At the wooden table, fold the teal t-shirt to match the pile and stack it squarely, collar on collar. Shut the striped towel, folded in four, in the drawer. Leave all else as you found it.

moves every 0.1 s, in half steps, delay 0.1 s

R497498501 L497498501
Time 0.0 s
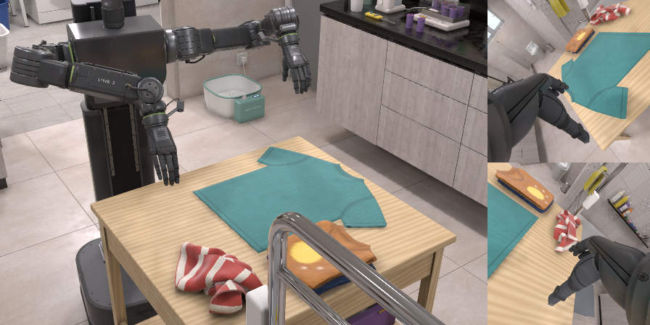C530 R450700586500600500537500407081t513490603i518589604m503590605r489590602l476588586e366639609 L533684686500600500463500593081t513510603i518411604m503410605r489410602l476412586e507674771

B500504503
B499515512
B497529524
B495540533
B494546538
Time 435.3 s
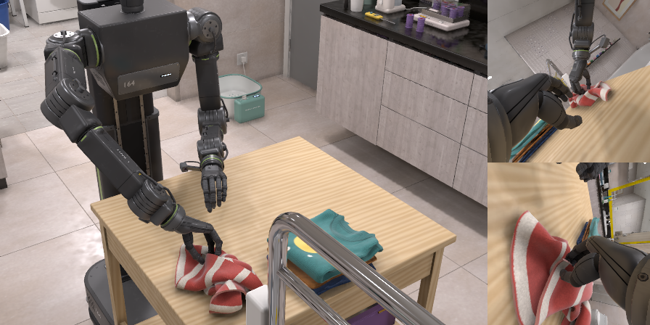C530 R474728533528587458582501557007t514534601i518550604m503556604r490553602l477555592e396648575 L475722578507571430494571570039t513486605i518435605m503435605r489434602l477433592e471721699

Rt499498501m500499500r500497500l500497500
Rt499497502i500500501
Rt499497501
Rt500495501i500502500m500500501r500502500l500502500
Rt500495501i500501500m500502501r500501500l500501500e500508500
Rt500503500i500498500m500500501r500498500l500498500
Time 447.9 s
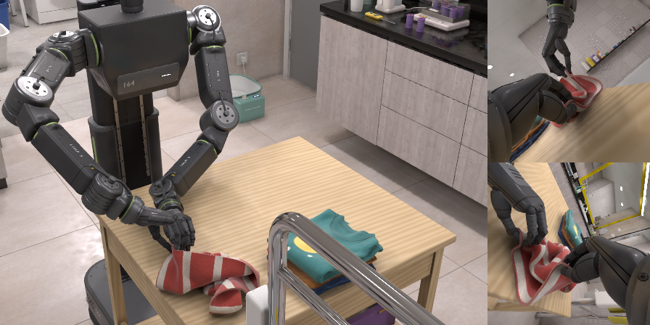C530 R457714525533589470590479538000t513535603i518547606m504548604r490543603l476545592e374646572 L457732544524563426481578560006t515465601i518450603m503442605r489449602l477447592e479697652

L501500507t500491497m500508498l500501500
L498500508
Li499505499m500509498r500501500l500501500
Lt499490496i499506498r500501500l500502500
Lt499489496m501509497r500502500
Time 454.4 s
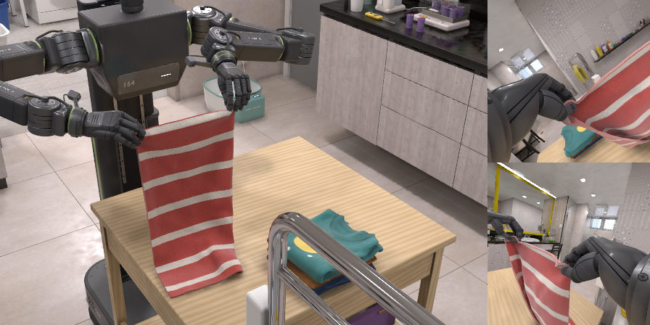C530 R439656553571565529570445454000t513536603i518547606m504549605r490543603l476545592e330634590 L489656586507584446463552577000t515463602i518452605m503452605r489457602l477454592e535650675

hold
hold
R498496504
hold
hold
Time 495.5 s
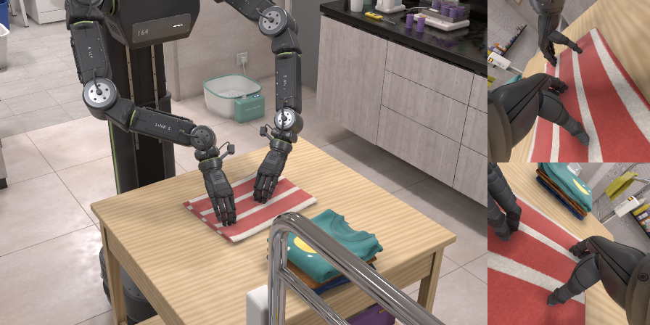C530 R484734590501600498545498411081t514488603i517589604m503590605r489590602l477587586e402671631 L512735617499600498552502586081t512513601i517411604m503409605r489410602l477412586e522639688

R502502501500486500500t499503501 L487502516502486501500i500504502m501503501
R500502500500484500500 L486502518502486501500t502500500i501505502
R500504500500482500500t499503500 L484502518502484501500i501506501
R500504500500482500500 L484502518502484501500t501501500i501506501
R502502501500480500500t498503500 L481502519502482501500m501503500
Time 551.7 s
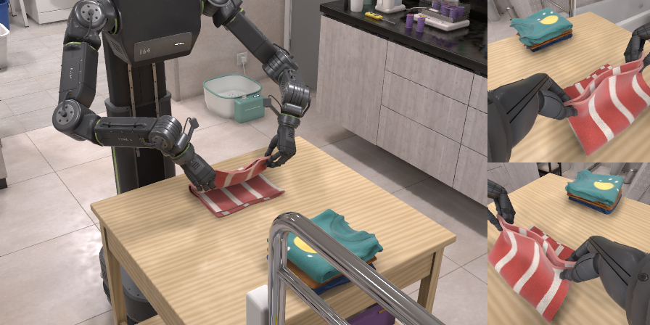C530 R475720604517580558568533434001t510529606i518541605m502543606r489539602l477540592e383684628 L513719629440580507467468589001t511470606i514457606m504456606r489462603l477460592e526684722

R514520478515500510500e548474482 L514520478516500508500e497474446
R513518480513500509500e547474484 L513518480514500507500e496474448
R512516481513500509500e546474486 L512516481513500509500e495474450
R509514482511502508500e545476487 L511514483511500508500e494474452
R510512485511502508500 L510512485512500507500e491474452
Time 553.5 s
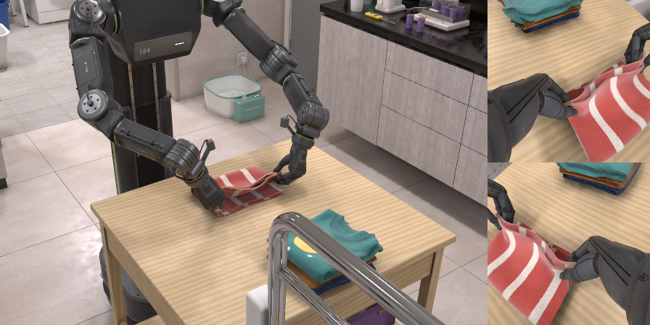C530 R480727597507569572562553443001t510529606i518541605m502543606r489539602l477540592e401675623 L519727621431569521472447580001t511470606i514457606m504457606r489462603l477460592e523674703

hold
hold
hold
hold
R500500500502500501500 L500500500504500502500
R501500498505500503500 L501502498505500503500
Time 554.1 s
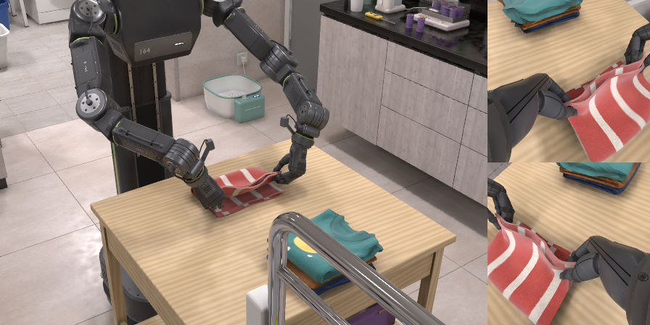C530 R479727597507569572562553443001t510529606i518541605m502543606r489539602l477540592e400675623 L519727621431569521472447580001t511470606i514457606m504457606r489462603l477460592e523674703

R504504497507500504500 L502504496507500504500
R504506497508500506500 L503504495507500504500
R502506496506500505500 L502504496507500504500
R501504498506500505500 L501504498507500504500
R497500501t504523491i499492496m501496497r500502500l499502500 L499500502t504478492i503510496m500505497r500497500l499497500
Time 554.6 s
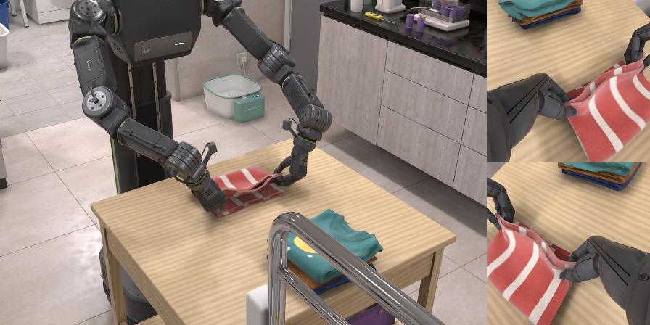C530 R480728596505566575561557445001t510528606i518541605m503543606r489539602l477540592e405673623 L519728620429566524473443578001t511470606i514457606m504457606r489462603l477460592e521672699

R495496504502500501500t503514496i500498499m501498498r500504500l500503500 L497496505t503488496i503504498m500502498r500495500l499495500
R495492506t502501498i500508500m501506499r501507499l499509500e495494493 L495494509t502501498i502491500m500493499r500488500l499487501e509496505
R494492508t502504499i500503500m501501500r500506500l500504500e491492491 L497494510t500497498i500498499m500499499r500494500l499495500e511494508
R492492507t502499498i500508499m500506499r500509500l500508500e489490490 L497492510t500502499i500494499m500494500r500492500l500494500e513494509
R492492507t502500499i500504499m500503500r500505501l500505500e490492493 L495492509m500496500r500496500l501497499e511494508
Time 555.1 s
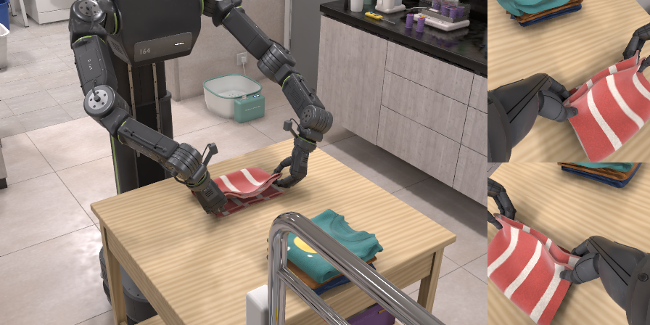C530 R480728596505565576560559446006t511529605i518547606m504548605r490545601l477547592e405672622 L519727621429565525474441577006t513470604i518452606m503452605r489453602l476451593e522671698

R492494507t502494499i500510499m500509500r500509501l500508500 L495492509t500508500i500491500m500489500r500491500l501492500
R492492507t501489500i500510500m500510500r500510500l500511500 L495492509t500511500i500491500m500490500r500491500l500492500
Rt500491500i500507500m500508500r500509500l500510500 Lt500508500m500493500r500492500l500492500
L499496506l500494500
R498498499t499498500m500501500 L503498504
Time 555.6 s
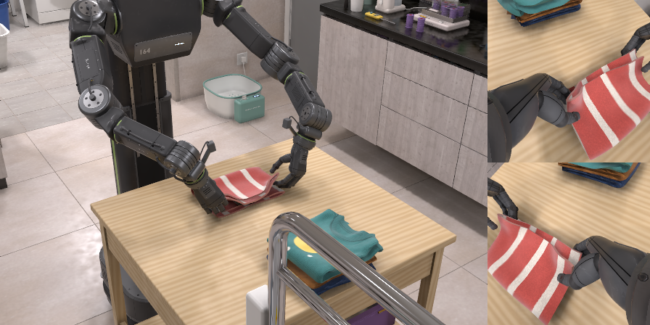C530 R479727597505565576560559446026t513521604i518559605m503559605r490558602l477559592e402671621 L519726622428565525474441577026t512480604i518442605m503441605r489442602l477442592e524671700

R498498495 L507498499
R498498487 L513498498
R498496483 L516496495
R496496478 L521496495
R495496475 L522496496
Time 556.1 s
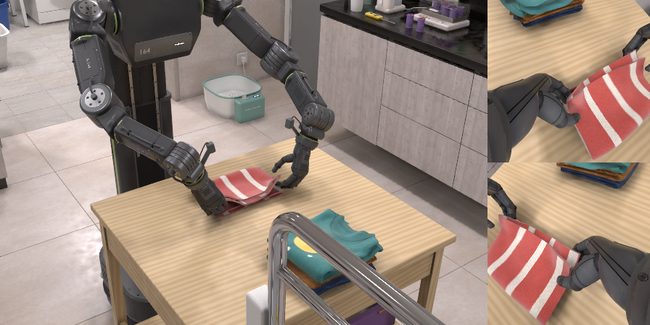C530 R479727595505564576560559446028t513519604i518560605m503560605r490560602l477562592e404671621 L521726621428565526474441577028t512481604i518440605m503440605r489440602l477438592e523669699

R492496477 L525494500
R489494478 L523494503
R483490480 L523490508
R482488482 L524488510
R482486484 L524484510
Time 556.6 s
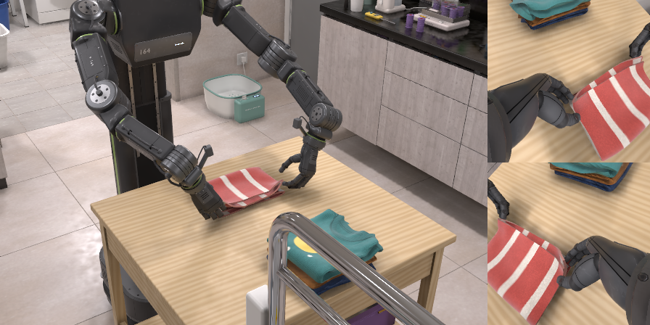C530 R477726590505565576560559446028t513519604i518560605m503560605r490560602l477562592e408668621 L526726620428565526474441577028t512481604i518440605m503440605r489440602l477438592e522666694

R481484485 L523484512
R480482487 L519482512
R481482488 L518482514
R482482491 L513484514
R485486494 L510486512
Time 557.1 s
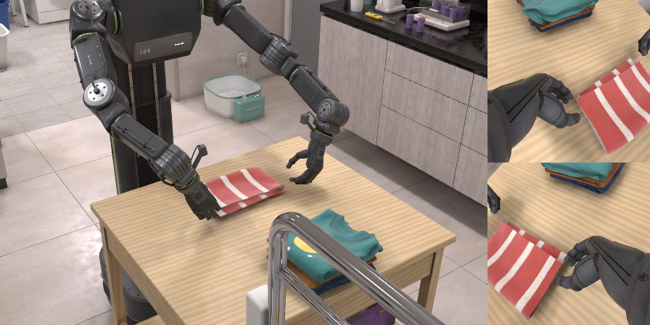C530 R474723586505565576560559446028t513519604i518560605m503560605r490560602l477562592e407666619 L531723622428565526474441577028t512481604i518441605m503440605r489440602l477438592e523664694

R489490499 L504490509
hold
hold
hold
hold
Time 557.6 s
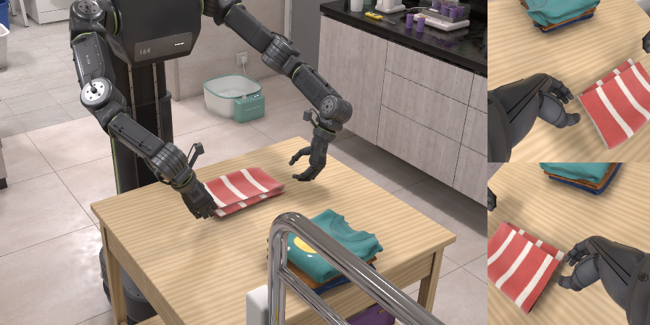C530 R472722585505565576560559446028t513519604i518560605m503560605r490560602l477562592e405666619 L532721623428565526474441577028t512481604i518441605m503440605r489440602l477438592e524664695

hold
hold
L496496507
R497498505
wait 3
R495494502496498498500e496492495 L494496503498502499500t500501500i500499500m500499500r500499500l500499500
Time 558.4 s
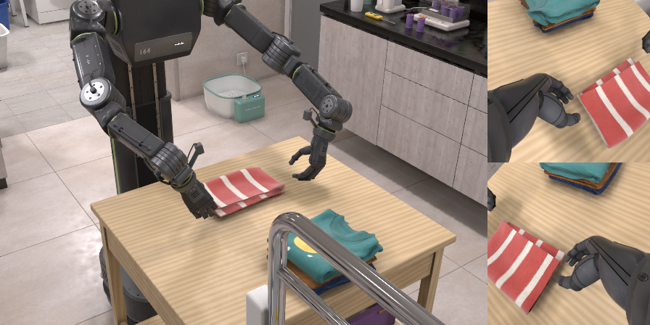C530 R472722585505565576560559446028t513519604i518560605m503560605r490560602l477562592e405666619 L532721623428565526474441577028t512481604i518441605m503440605r489440602l477438592e525664696

R492492503494498499500e481490492 L491494504496506495500t500502500i500498500m500498500r500498500l500498500
R488490505489496499500 L487490502495510493500e508496506
R486490506488494498500 L485488503494514490500t500503500i500497500m500497500r500497500l500497500e511492508
R483490507484494496500 L485488503494516490500m500498500e510490507
R481490506482492495500 L483488502492518489500t500503500i500497500m500497500r500497500l500497500e509492509
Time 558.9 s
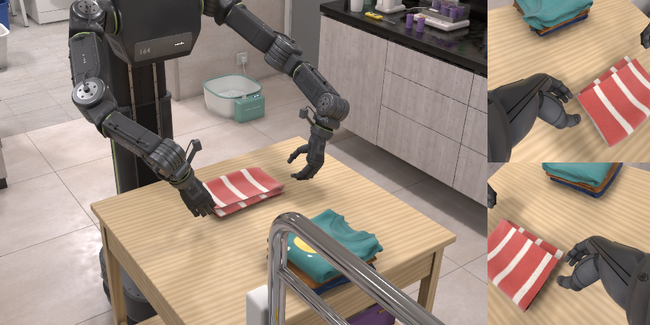C530 R471721585503569572562555444028t513519604i518560605m503560605r490560602l477562592e400665617 L531720623433569528476444580033t512483604i518438605m503437605r489437602l477435592e526664698

R481488506480492496500 L482488504490520488500t500503500e513490509
R481486506480492496500r500501500 L478488502491522486500t500503500i500498500m500498500r500497500l500498500e511486508
R478486507478492495500 L476488503490522485500t500503500i500497500m500498500r500497500l500498500
R478486507476492494500 L474488502488524485500m500498500l500497500
R478486507474492493500 L472486501488526485500t501504500i500497500m500496500r500497500l500496500
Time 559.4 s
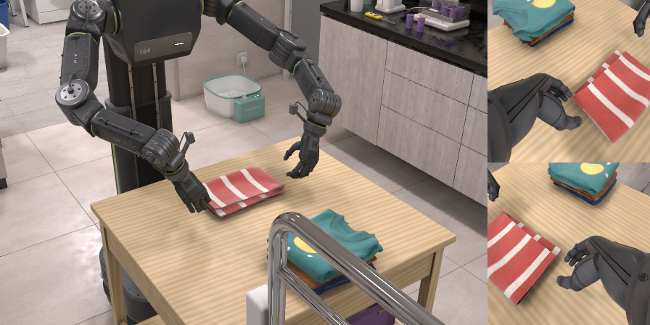C530 R467719586502578563566546441028t513519604i518560605m503560605r490560602l477562592e390666616 L528719623442575532482450585040t512487604i518434605m503435605r489434602l477432592e530662701

R478486507472492492500t500499500i500501500m500501500l500501500 L472488501486528484500t501503500m500497500l500498500
R477488508471492491500 L469488499486528484500t500504500i500496500m500496500r500496500l500497500
R477490508469494490500r500501500 L466490500483530484500t500502500i500498500m500498500r500498500l500499500
R477492510469494490500 L466492500483530484500t500505500i500495500m500496500r500495500l500496499
R478492511469494490500l500501500 L464494499483530484500t500502500i500498500m500498500r500498500l500498500
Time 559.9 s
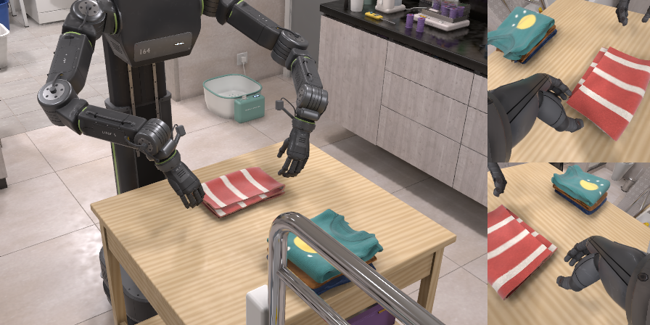C530 R463717586504590544571528436030t512518604i518560605m503561605r490561602l477563592e378666616 L522717623459585533495461592050t513492604i518430605m503430605r489429602l476428592e531662704

R478494511468494488500 L462496498483530484500t500505500i500495500m500495500r500495500l501497499
R480494512468496488500t500499500i500501500m500501500 L461498497482532486500t500502500i500498500m500498500r500498500
R480496512466496487500 L458500498482532486500t500506500i500494500m500494500r500495500l500496498
R480494512466496487500r500501500 L456502497481532488500t500502500i500498500m500498500r500499500l499496499
R480494512466496487500 L454502496481532488500t500506500i500495500m500494500r500494500l499494498
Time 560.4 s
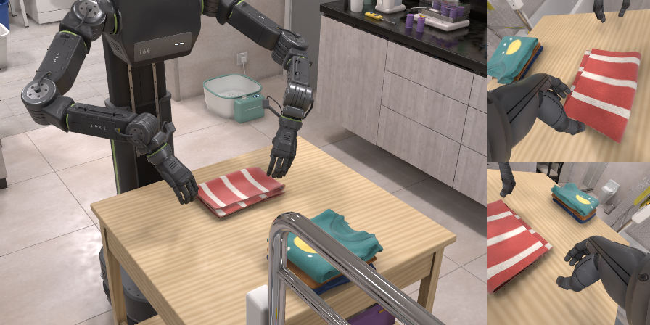C530 R459717587510597523575508434031t512517604i518561605m503562605r490562602l476563592e367666618 L515717622476592530512472595062t513498604i518423605m503423605r489423603l478425592e532663705

R480496512469496486500l500501500 L457502496481532488500t500502500i500498500m500498500r500498500
R483496511469498486500 L455504495481530490500t500506500i500495500m500495500r500494500l500494497e496504495
R485498512470498484500t500499500i500501500m500501500 L458506494481530490500t500502500i500498500m500498500r500498500l500497499
R485498512472498485500 L458508494481530492500t500505500i500495500m500495500r500495500l500495498
R485498512472498485500r500501500 L460508495481528492500t500502500i500498500m500497500r500498499l499497498
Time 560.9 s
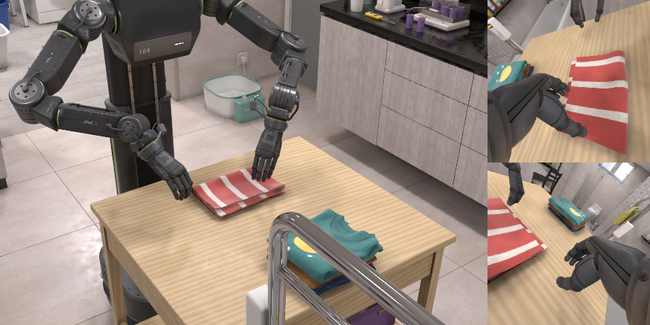C530 R456716588520598502576486436033t512517604i518562605m503562605r490562602l476564592e358667622 L507718620489597522531483594073t512503604i518418605m503418605r489418603l477419589e531664706

R486498513473498486500 L460510495483526493500t500504500i500496500m500496500r500496499l500496498
R487498511474498484500t500499500l500501500 L463510494483524493500
R489498512476498485500 L466510496485522494500t500503500i500497500m500497500r500496500l500496498
R490500511478500486500i500501500m500501500 L469510495484522496500m500497500
R491500509480500487500 L471514494484520496500l500498499
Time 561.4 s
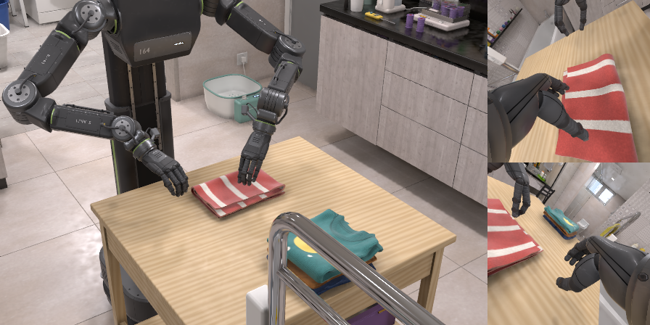C530 R453716589530594485574467441034t512516604i518562605m503563605r490563602l476565592e351670627 L500720618497599512546491588081t512508604i518413605m503413605r489412602l477414587e530667705

R493500510481500488500 L473518495486518497500t500502500i500498499m500498500r501499500
R493500510484500487500 L477526497488516498500
R493500510485500490500t500499500r500501500 L480532496488514498500i500497499r500499500
R495500509487498491500 L484534496489512499500
R496500507489500492500 L488532498492510498500
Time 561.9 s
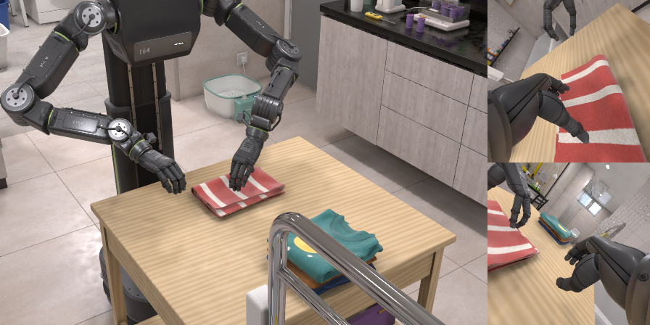C530 R452716590537590475571456445035t512516604i518563605m503564605r490564602l476565592e347675632 L496724617499600504556498583081t512511603i518414605m503411605r490411602l477412586e528670705

R497500505492500494500 L491520500494506499500
R498500504 L495510502
hold
hold
hold
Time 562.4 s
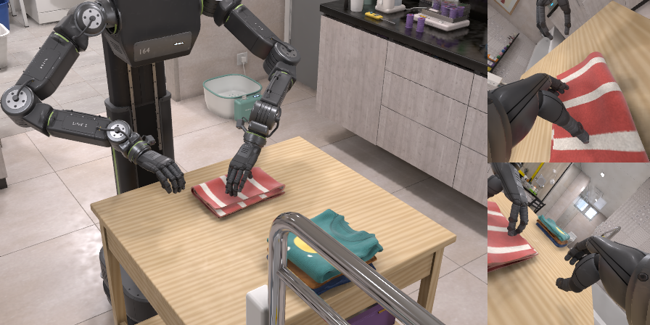C530 R452716591540587471569450448036t512515604i518563605m503564605r489564602l476565592e346677635 L494729616500600500559500581081t512511603i518412605m503411605r489410602l477412586e526672705

hold
hold
R502498501 L502500501
R504498502
L502500501
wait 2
L501500503
L501502503
L501506503
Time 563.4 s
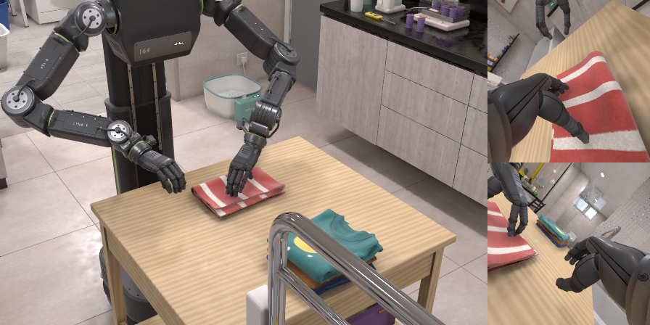C530 R452716591540587470569450448036t512515604i518563605m503564605r489564602l476565592e346677635 L494729616500600500559500581081t512511603i518412605m503411605r489410602l477412586e526672705

L499508502
L499510502497500501500
L499512502
L501512503
L501512503
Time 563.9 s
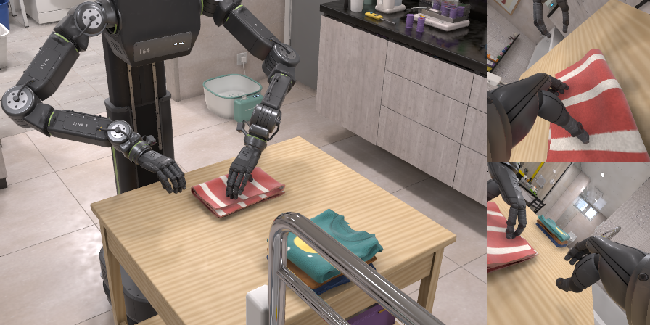C530 R452716591540587470569450448036t512515604i518563605m503564605r489564602l476565592e346677635 L494731616500600499559501581081t512511603i518412605m503411605r489410602l477412586e525673705

L501510503499500502500
L501508503
hold
hold
Li499499499
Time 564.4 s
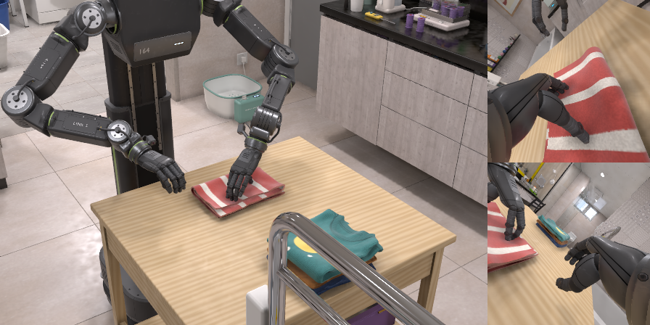C530 R452716591540587470569450448036t512515604i518563605m503564605r489564602l476565592e346677635 L494732616499600498559502580081t513511603i518412605m503411605r489410602l477412586e525674705

hold
Li499498499
Lm501499500
Lt500499500
L497502505i500496499
L496502507t500500499
L493504512t500502499
L493502514t500503498
